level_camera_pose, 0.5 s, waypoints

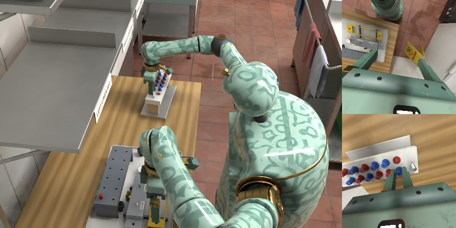R -68 1099 1412, -1 100 0, -21 0 -98, 18. L -18 869 646, 0 100 -1, -11 -1 -99, 110. Base. Camera 1221, 1 66 75, 100 -2 0
R483775603499600500479500402018 L495717412500600499489499401110 B500500500

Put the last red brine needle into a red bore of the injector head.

R481764594499600500479500402022
